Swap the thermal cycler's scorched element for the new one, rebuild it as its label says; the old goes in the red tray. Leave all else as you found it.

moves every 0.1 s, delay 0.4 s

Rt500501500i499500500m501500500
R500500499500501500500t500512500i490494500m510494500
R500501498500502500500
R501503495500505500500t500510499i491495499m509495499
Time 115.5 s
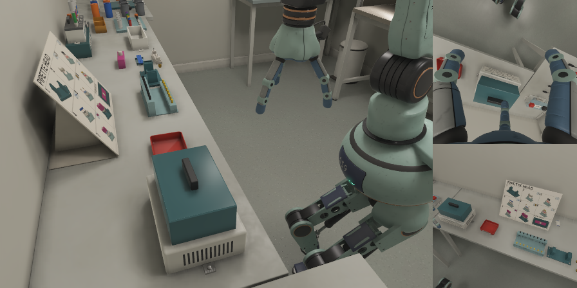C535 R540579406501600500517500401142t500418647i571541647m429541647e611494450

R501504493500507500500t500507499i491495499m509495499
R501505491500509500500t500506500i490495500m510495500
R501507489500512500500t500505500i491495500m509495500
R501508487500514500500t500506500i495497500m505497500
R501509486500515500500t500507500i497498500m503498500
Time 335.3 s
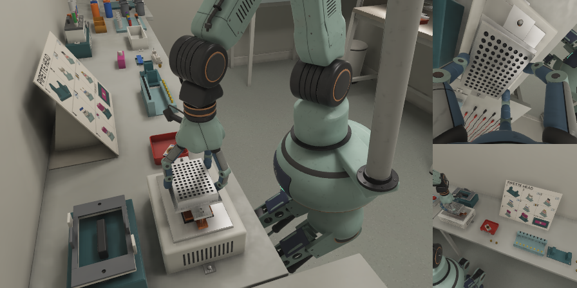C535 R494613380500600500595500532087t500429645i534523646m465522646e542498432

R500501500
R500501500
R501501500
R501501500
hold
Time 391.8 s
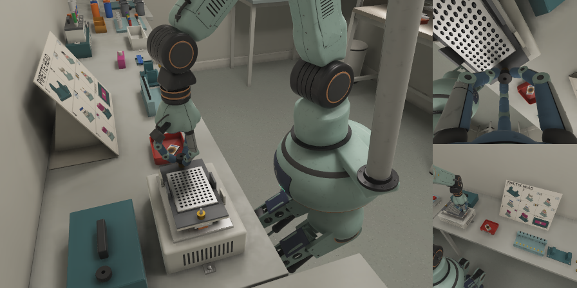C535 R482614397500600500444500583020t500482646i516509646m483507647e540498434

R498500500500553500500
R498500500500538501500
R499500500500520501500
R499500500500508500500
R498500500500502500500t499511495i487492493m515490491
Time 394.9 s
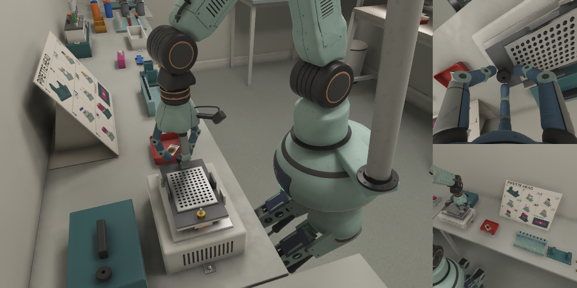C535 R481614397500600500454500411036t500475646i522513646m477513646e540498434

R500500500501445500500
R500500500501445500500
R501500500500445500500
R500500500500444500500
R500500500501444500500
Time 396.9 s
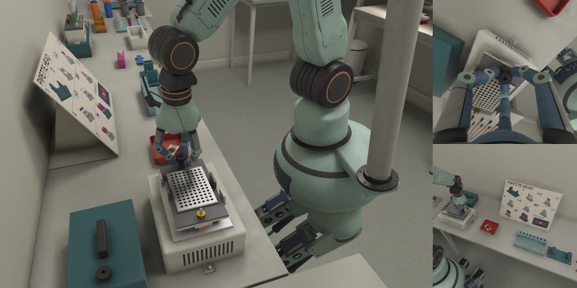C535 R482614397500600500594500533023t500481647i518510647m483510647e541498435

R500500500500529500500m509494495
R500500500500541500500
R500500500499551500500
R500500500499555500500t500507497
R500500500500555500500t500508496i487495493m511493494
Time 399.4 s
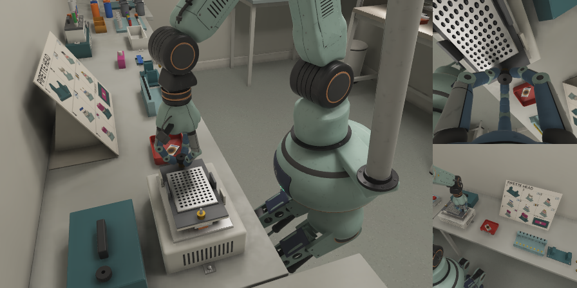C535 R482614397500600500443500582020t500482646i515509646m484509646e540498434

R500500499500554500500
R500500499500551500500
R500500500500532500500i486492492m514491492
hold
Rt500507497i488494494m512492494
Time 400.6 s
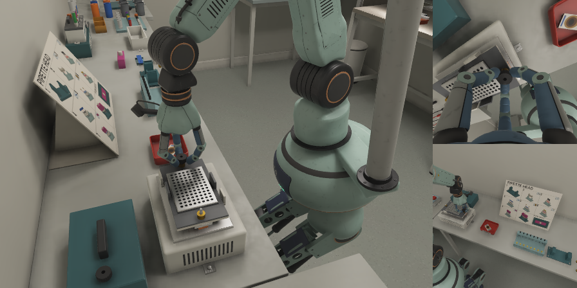C535 R482614397500600500566500575021t500481646i516509646m484509646e540498434

R500500500500451500500i504502500m496502500
R500500500500446500500t500498500
R500500500501444500500
R500500500501445500500t500499500
R500500500500444500500
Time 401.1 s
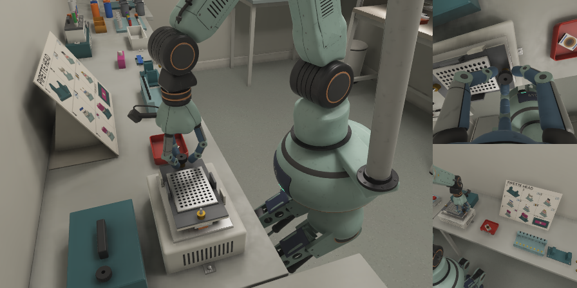C535 R482614397500600500535500594031t500477646i521511647m480512646e540498434

R500500500500444499500
R500500500501445499500
R500501500500444500500
R500501500500444500500
R500500500500444500500
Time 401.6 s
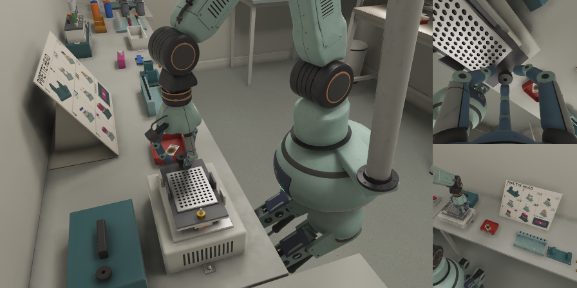C535 R482614397500600500430500571036t500474646i523513647m478513646e540498434

R500500500501444500500
R500500500501444500500
R500500500500445500500
R500500500500444499500
R500500500501444500500
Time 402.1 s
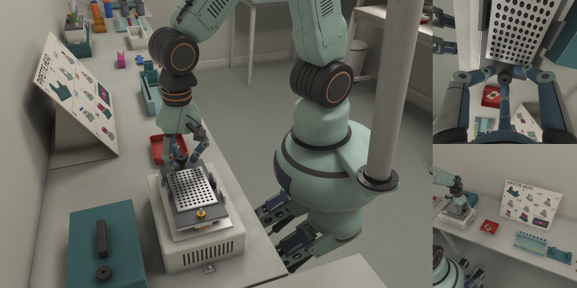C535 R482614397500600500403500474036t500474647i523513647m478513646e540498434

R500500500501445500500
R500500500501445500500
R500500500500445500500
R500500500500444500500
R500500500501444500500
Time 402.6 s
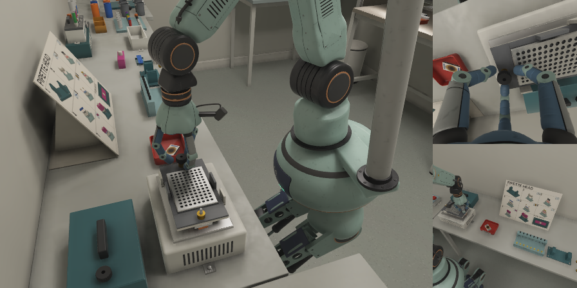C535 R482614397500600500474500403036t500474647i523513647m478513646e540498434

R500500500501445500500
R500500500500445499500
R500500500500445500500
R500500500500444500500
R500500500501447500500
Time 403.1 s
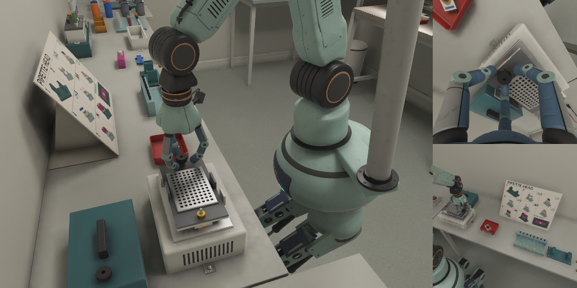C535 R482614397500600500571501429036t500474647i523513647m478513646e540498434

R500500500501460500500
R500500500500476500500
R500500500500489500500
hold
hold
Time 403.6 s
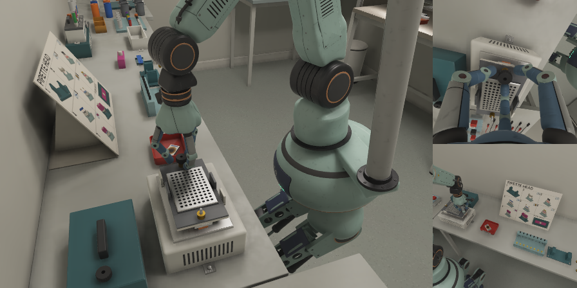C535 R482614397500600500598500521036t500474647i523513647m478513646e540498434

R500499500t500505500i495498500m504498500
R500499501500501500500
R500499501500502500500t500505500i495497500m504498500
Rt500505500i495497500m504498500
R500500500500501500500t500505500i495497500m504498500
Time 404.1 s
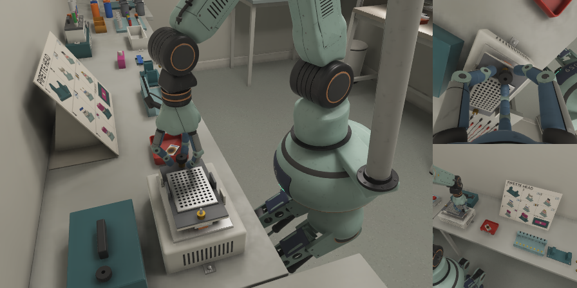C535 R482614397500600500594500535034t500475647i522513647m478512646e540498434

R500500500500502500500t500501500i499499500m502499500
R500500500500506500500t500504498i495497497m504497498
R500501500500511500500t500508496i490494494m509494495
R500501500500520500500t500510495i486492492m512493493
R500500500499530500500i487493493
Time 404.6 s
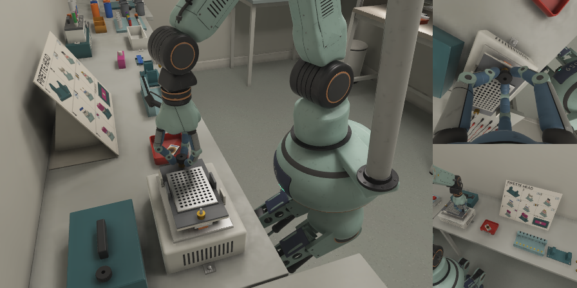C535 R482614397500600500595500533023t500481647i517510648m483510647e540498434

R500500500499541500500t500507497i490495495m508494496
R500500500500550500500
R500500499500554500500t500508497i489495495m509494496
R500500499500556500500t500509496i487494494m510493495
R500500500500556500500t500511495i486493493m512492494
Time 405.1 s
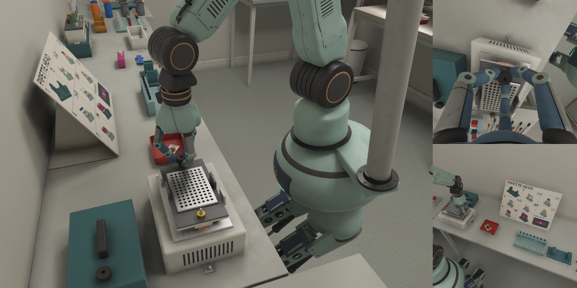C535 R482614397500600500599500486020t500482646i516509646m485510646e540498434

R500500500500555500500i485493492m512492493
R500500500499556500500
R500500500499556501500
R500500500500556500500
R500500499500555500500
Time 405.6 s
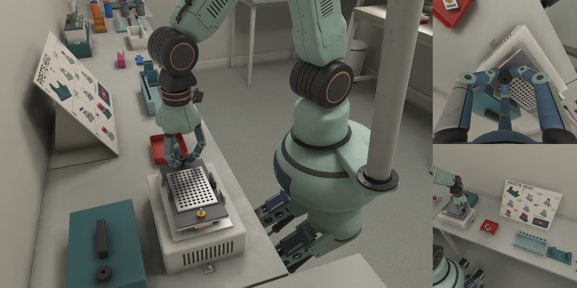C535 R482614397500600500548500412020t500482646i516509646m485509646e540498434

R500500500500555500500
R500500500499556500500
R500500500499556500500
R500500500500556501500
R500500500500556501500
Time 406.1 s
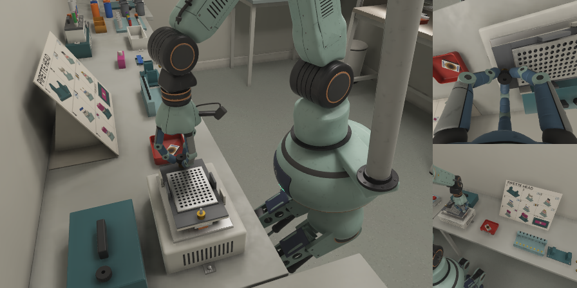C535 R482614397500600500440500420020t500482646i515509646m484509646e540498434

R500500500499555500500
R500500500499556500500
R500500500500556500500
R500500500500556500500
R500500500500555500500
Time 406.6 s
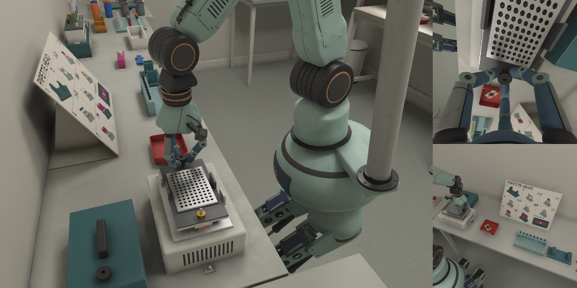C535 R482614397500600500400500502020t500482646i515509646m484509646e540498434

R500500500500556501500
R500500500500556501500
R500500500499555501500i487492493
R500500500499555500500
R500500500500555500500
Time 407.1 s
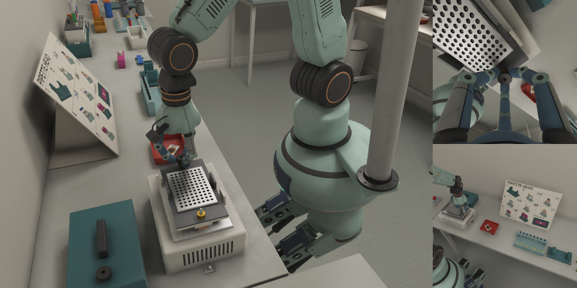C535 R482614397500600500461500592020t500482646i515509646m484509646e540498434

R500500499500551500500
R500500499500531500500
R500500500500511500500
Rt500509496i488494494m509492495
Rt500507496i490496495m507494496
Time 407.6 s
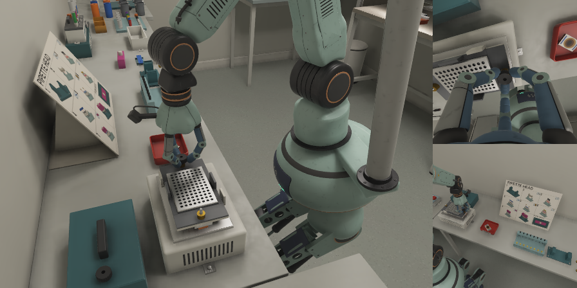C535 R482614397500600500558500581020t500482646i516509646m485510646e540498434

Rt500506497i492497496m505495497
Rt500502499i497499499m502498499
R500500500500498500500t500499500i501500500m500501500
R500500500500488500500t500497500i503501500m498502500
R500500500500476500500t500495500i504502500m496502500
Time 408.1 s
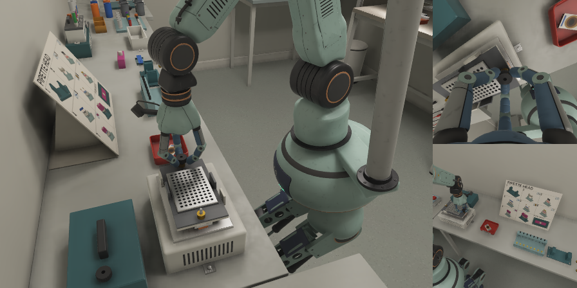C535 R482614397500600500566500575021t500482646i516509646m484510646e540498434

R500500500500461500500t500494500i505503500m494503500
R500500500500450500500m496502500
R500500500500446500500
R500500500501444500500
R500500500501445500500
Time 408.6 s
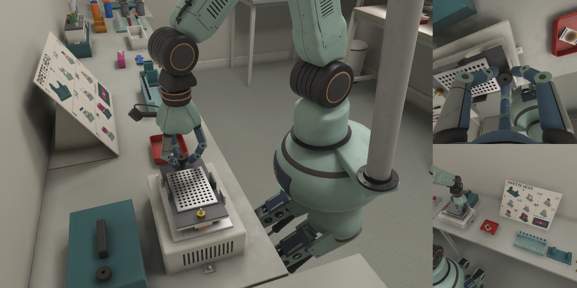C535 R482614397500600500535500594031t500476646i520511646m480512646e540498434

R500500500500445500500
R500500500500445500500
R500500500500448500500
R500500500500464499500
R500500500500481499500
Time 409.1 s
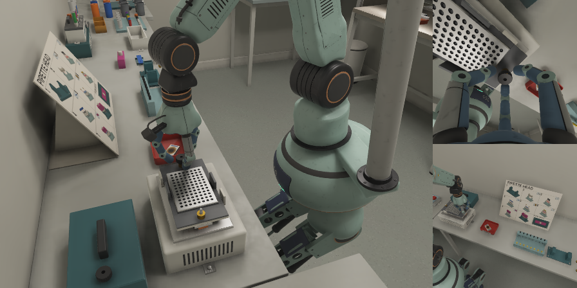C535 R482614397500600500438500578036t500474646i523513646m478513646e540498434

R499500500500486500500
R500500500501486500500
R500500500501490500500
hold
hold
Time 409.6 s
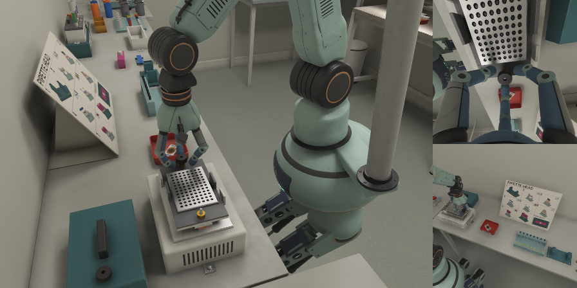C535 R482614397500600500404500528036t500474646i523513646m478513646e540498434

R501500500t500505500i495498500m504497500
R501500500500501500500t500501500i498499500m500499500
Rt500505498i492496497m507496497
R500500500500502500500t500504500i496498500m503498500
Rt500503501m502499501
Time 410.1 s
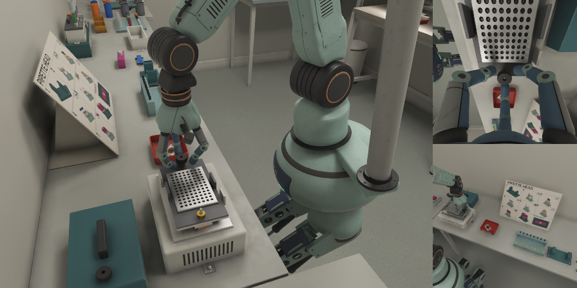C535 R482614397500600500402500520034t500475646i522512646m479513646e540498434

R500500500500502500500t500502502i503502502m497502502
R500500500499505500500t500503501m497502501
R500500500499511500500t500503499i494497498m505497498
R500500500500520500500t500509495i486492493m514492494
R500500500500530500500t500514493i480488489m520489490
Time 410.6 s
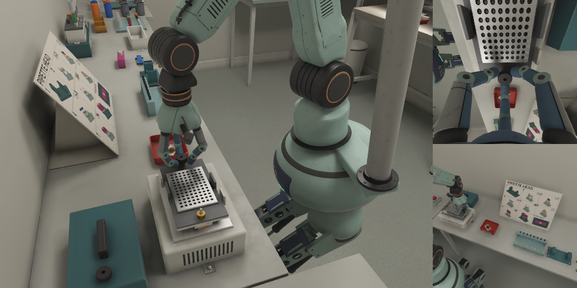C535 R482614397500600500403500522025t500480647i518510647m482511646e540498434

R500500500500542500500t500514493
R500499500500550500500t500509496i487493494m511493495
R500499499500554501500i486493493m511492494
R500500500500556501500
R500500500499555500500t500511495i484492492m513491493
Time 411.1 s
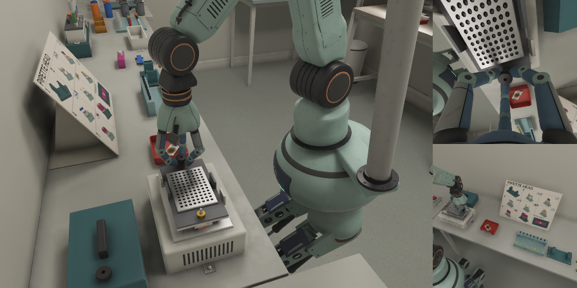C535 R482615397500600500424500565020t500483646i516509646m485510645e540498434

R500499500499556500500t500513493i482491490m515490491
R500499500500556500500i481490490m516490491
R501500500500552500500
R501499500500536500500
R501499500500517500500
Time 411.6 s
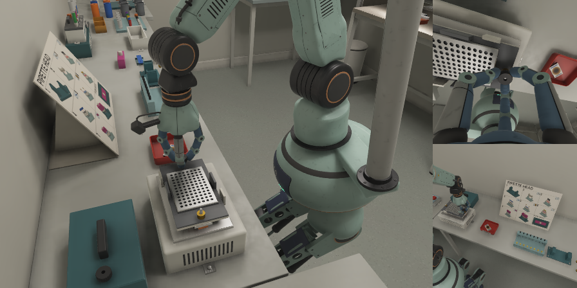C535 R482615397500600500506500600020t500483646i516509646m484509646e540498434

R500499500500506500500
hold
Ri481491489m515489491
hold
hold
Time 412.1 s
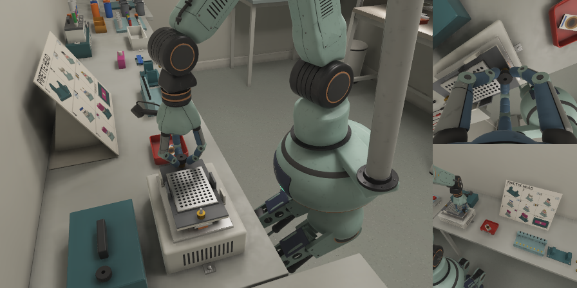C535 R482615397500600500566500575020t500482646i516508646m485509645e540498434

hold
hold
R501498499
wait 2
Rt500510496i486493493m511492494
Rt500503499i495497498m504497498
Rt500499500i501500500m499501500
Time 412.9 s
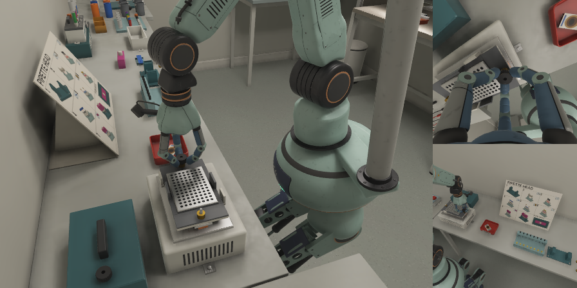C535 R482614397500600500566500575020t500482646i516508646m484509646e540498434

Rt500497500i502502500m497502500
Rt500495500i503502500m496502500
Rt500494500i504503499m495503500
Rt500496500i504503500m496502501
Ri502502500
hold
Rm499501500
hold
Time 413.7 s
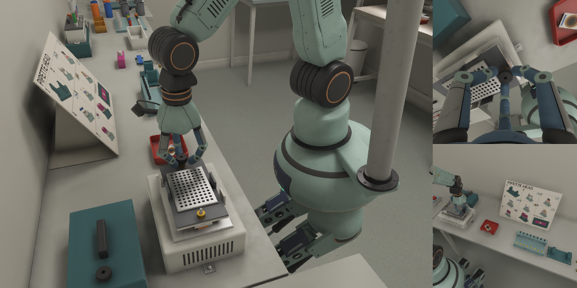C535 R482614397500600500566500575032t500475646i521511646m480512646e540498434

hold
hold
hold
R500501501
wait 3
R500492500t500498500i501501500m499500500
R499483499500499500500
R498479495500493500500
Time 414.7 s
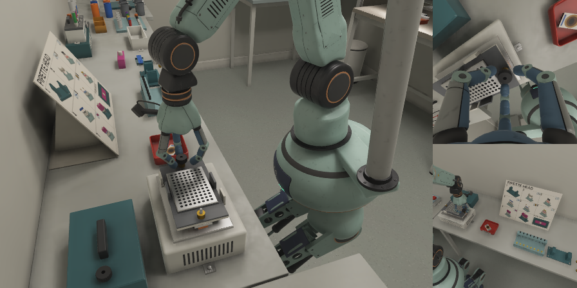C535 R482614397500600500566500575036t500475646i522513646m477513646e540498434

R496480489500486500500
R492486480500475500500
R488494473500464500500
R486500469500459500500
R486502468500459500500
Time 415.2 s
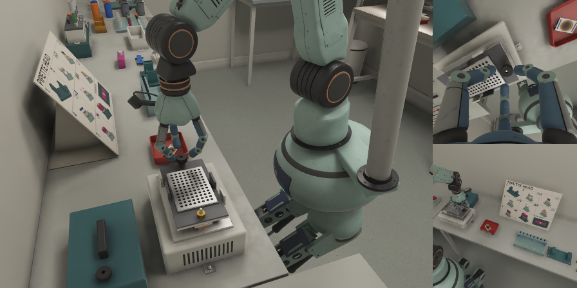C535 R481606395500600500558500582038t500473646i523513647m477513647e543497436

R486502468500459500500
R486502469500459500500
R487502469500459500500
R487502469500458500500
R487504469500459500500
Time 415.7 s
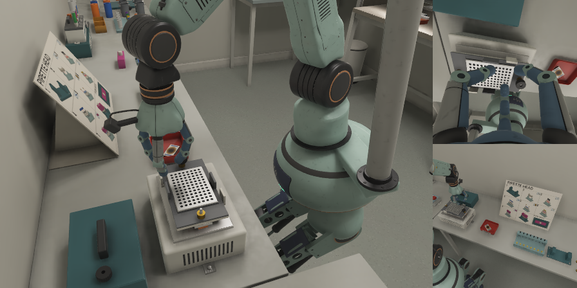C535 R474605379500600500488500599038t500473646i523513647m477513647e534501427

R487505469499459500500
R486506469499459500500
R486508469500459500500
R487509469500459500500
R487509468500459500500
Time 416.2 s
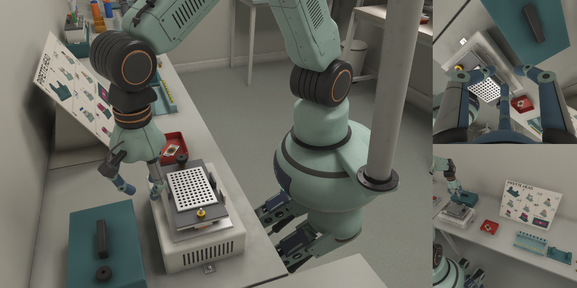C535 R467607362500600501421500562038t500473646i523513647m477513647e525509416

R487508469500459500500
R486509470499459500500
R487512470499460500500
R488514472500463501500
R491516481500474501500
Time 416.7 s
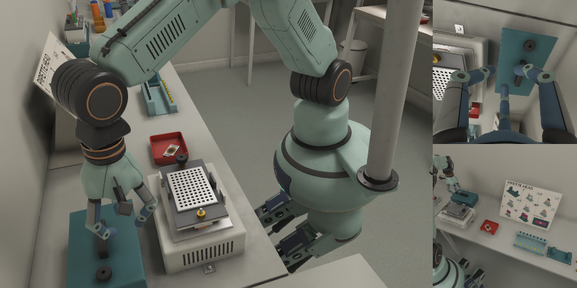C535 R459612345500600501401500488038t500473646i523513647m477513647e517520403

R495516489500485500500
R498510495
R500504499
hold
hold
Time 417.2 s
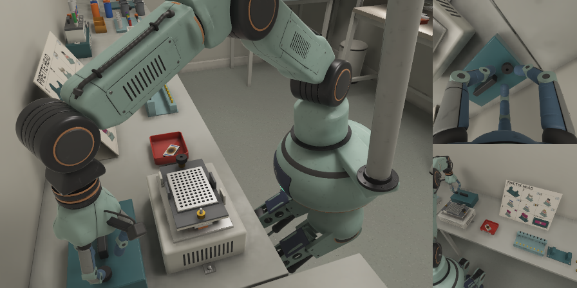C535 R454619333500600501421500439038t500473646i523513647m477513647e512531394

hold
R498507501500499500500
R497513502
R498515501
R499511500
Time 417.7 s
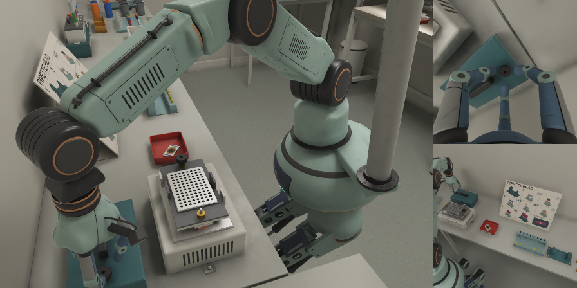C535 R454620332500600500423500436038t500473646i523513647m476513647e511533393

R500506500
hold
hold
hold
Rt500511500i491495500m510495500
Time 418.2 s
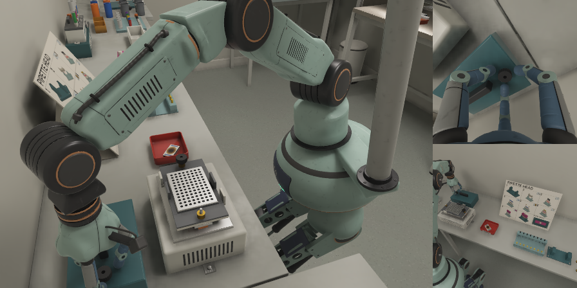C535 R453626333500600500423500436038t500473646i523513647m476513647e510535393

Rt500503500i496498499m504498499
Rt500503500i497498500m503499500
Rt500505500i496498500m504498500
Rt500505500m503498500
Rt500505500i496498500m504498500
Rt500502499i496497498m504498498
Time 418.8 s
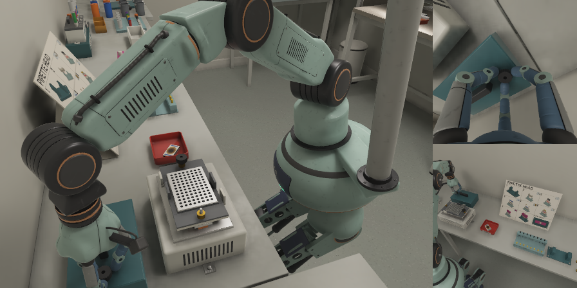C535 R453626333500600500423500436027t500478646i518511646m482510646e510535392

Rt500506496i491494495m509495495
Rt500510494i487492492m513492492
Rt500510495
Rm512493494
hold
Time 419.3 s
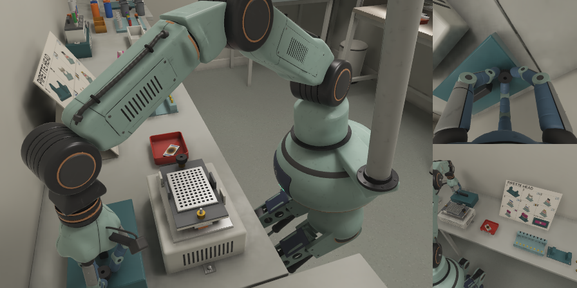C535 R453626333500600500423500436021t500481647i516509647m484509646e510535393

Ri487493493
Rt500510495m513493493
Ri487492493
R500496500
R500488500
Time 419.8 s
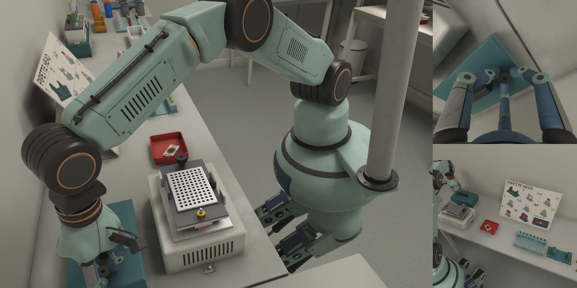C535 R453626333500600500423500436020t500482646i516509646m484509646e510535392

R501480501499498500500
R503475503500494500500
R508476505500484500500
R513481508500471500500
R517486511501463500500
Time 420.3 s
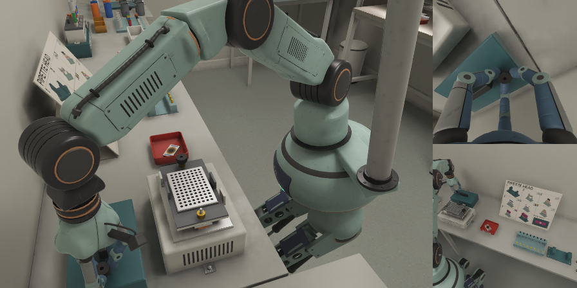C535 R453621333500600500424500435020t500482646i516509646m485509646e511533394

R519490512501459500500
R519492511501458499500
R518492511501459499500
R518493512500459500500
R518493512500459500500
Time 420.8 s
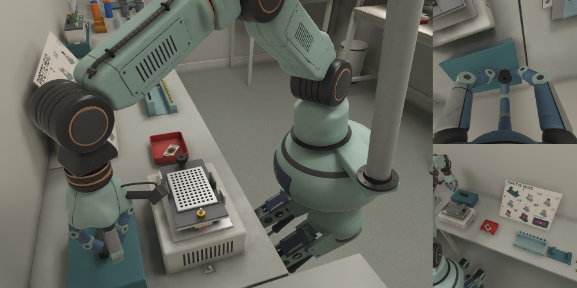C535 R460612337499600500469499405020t500482646i516509646m485509646e516523399

R519492512501458500500
R519492511501458500500
R519494511501458500500
R518496512501459499500
R518496512501458499500
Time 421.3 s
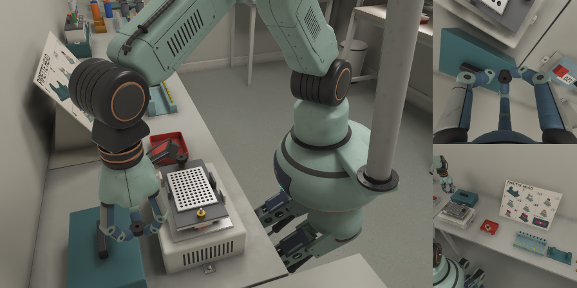C535 R471608344499600500545500411020t500482646i516509646m485509646e523514406

R518497512500458500500
R518497512500459500500
R519497512501458500500
R519498511501458500500
R519499511501458499500
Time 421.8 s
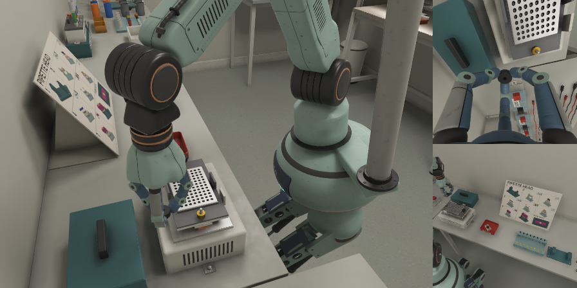C535 R481605350500600500595500469020t500482646i516509646m485509646e530507413

R518501512501459499500
R517505511500461500500
R513510508500470500500
R507514504500483500500
R502513501500493499500
